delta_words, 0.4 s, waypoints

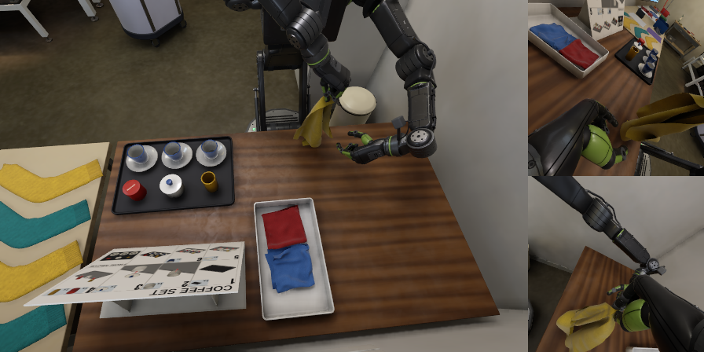R 199 535 533, 0 100 -1, 98 0 -22, 0, tips 6 45 122, 18 45 123, 6 45 63, -10 43 56, -22 41 51. L 281 669 470, -38 46 80, 69 -43 58, 22, tips 15 -21 124, 15 -73 126, 6 -44 74, -10 -40 66, -21 -39 60. Base. Camera 802, 1 90 44, 100 -1 0

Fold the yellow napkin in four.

Rt511513495i502487493m500500500r500500500l500500500 L left 14 down 3 away 2 tipaway 7 ccw 2 tipright 7 open 1t500501500i501500500m500500500r500500500l501500500 B500500500
